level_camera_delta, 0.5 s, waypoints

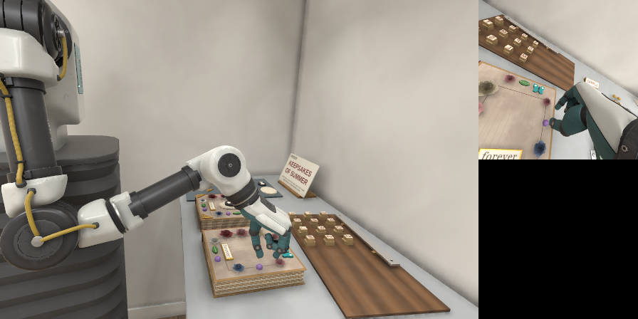R 81 317 485, 0 100 4, 100 0 -2, 9, tips 15 29 125, 16 64 125, 6 43 74, -10 40 66, -21 39 60. Base. Camera 398, 1 23 97, 100 -5 0

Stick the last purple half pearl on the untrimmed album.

R500500498496501500499t500500500i500500500m501500500r500500500l500500500 B500500500
